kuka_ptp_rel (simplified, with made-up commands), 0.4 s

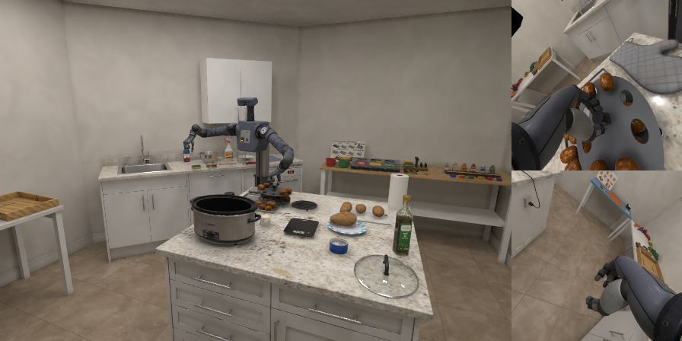R joints 64 69 -53 117 69 -72 30, 520 -290 288, 0 -1 -100, 97 26 0, 22, tips 15 21 124, 15 73 126, 7 43 74, -10 40 66, -21 39 59. L joints 27 64 -6 46 92 -102 -107, 408 613 127, 0 0 -100, -26 96 0, 21, tips 16 -29 124, 23 -64 125, 6 -66 125, -10 -40 61, -21 -39 55. Torso joints 866. Base. Camera 1973 1981 715, -69 -69 -22, -71 71 0

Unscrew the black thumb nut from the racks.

R: PTP_REL {A1 0.04, A2 -0.12, A3 -0.02, A4 -0.06, A5 -0.05, A6 -0.08, A7 0.02}
R: GRIP(21.9)
L: PTP_REL {A1 -29.43, A2 2.01, A3 21.37, A4 18.12, A5 6.54, A6 20.84, A7 29.30}
L: GRIP(6.8)
L: SET_thumb({thumb_x -1.5, thumb_y 3.6, thumb_z 2.0})
L: SET_index({index_x 0.8, index_y -2.8, index_z 0.1})
L: SET_middle({middle_x -0.1, middle_y -2.7, middle_z 1.0})
L: SET_ring({ring_x 0.2, ring_y -0.3, ring_z -3.0})
L: SET_little({little_x -0.8, little_y -0.6, little_z -1.6})
SET_base({forward 0.1, left 0.0, turn_left -0.05})
